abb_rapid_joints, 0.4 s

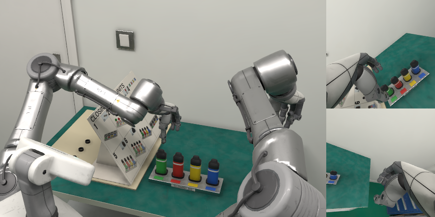R joints 150 70 -119 100 112 -67 50, 624 -249 411, 0 0 -100, 100 0 0, 39, tips 14 23 134, 25 78 135, 6 78 135, -11 43 72. L joints 116 62 -90 124 80 -82 105, 609 123 229, 3 -5 -100, -95 -30 -2, 69, tips 12 -9 134, 26 -94 135, 7 -93 135, -11 -44 71. Torso joints 553. Base. Camera -204 -595 959, 64 59 -50, 68 -73 0
T_ROB_R: MoveAbsJ [149.6,69.8,-119.2,99.7,111.7,-67.3,49.5], vmax, fine, tool0;
T_ROB_R: g_MoveTo 38.8;
T_ROB_R: Set_thumb [14.1,23.2,133.8];
T_ROB_R: Set_index [25.3,78.1,135.4];
T_ROB_R: Set_middle [6.4,78.2,135.5];
T_ROB_R: Set_ring [-10.8,43.1,71.5];
T_ROB_L: MoveAbsJ [116.0,62.4,-90.2,124.0,79.9,-82.3,105.3], vmax, fine, tool0;
T_ROB_L: g_MoveTo 68.8;
T_ROB_L: Set_thumb [11.7,-8.6,133.8];
T_ROB_L: Set_index [25.7,-93.7,135.5];
T_ROB_L: Set_middle [6.8,-93.4,135.1];
T_ROB_L: Set_ring [-10.8,-43.6,71.1];
Set_torso [552.6];
Set_base [0.0,0.0,0.0];

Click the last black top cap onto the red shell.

Stop;
